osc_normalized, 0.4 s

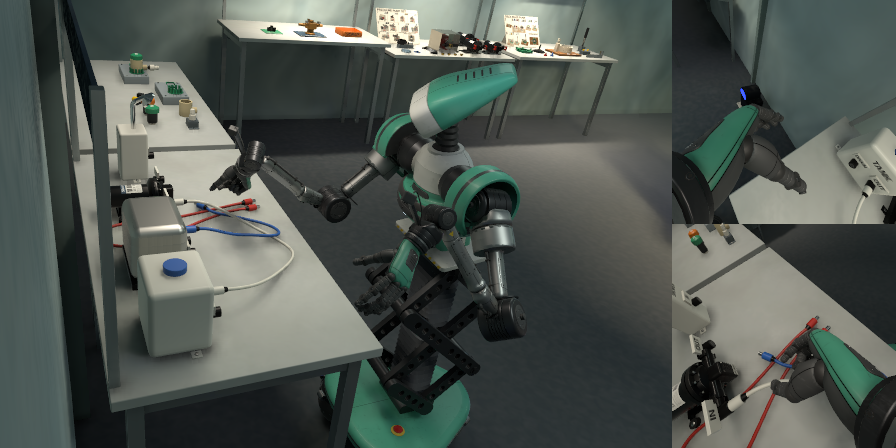R 601 -336 116, 66 -30 -69, -67 -66 -35, 19, tips 15 23 125, 16 70 125, 7 44 74, -10 40 66, -21 39 60. L 480 373 227, 67 -42 -61, -33 -91 26, 96, tips 15 12 123, 21 -106 124, 4 -106 125, -13 -107 122, -28 -104 102. Base. Camera 1034 1265 918, -42 -78 -47, -91 40 13

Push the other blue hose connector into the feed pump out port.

[-0.004, -0.135, -0.254, 0.080, 0.016, -0.063, 0.61, 0.000, 0.000, 0.000, 0.000, 0.000, 0.000, 0.000, 0.000, 0.000, 0.000, 0.000, 0.000, 0.000, 0.000, 0.000, 0.000, 0.000, 0.000, 0.000, 0.000, 0.000, -1.00, 0.000, 0.000, 0.000, 0.000, 0.000, 0.000, 0.000, 0.000, 0.000, 0.000, 0.000, 0.000, 0.000, 0.000, 0.000, 0.000, 0.000, 0.000]
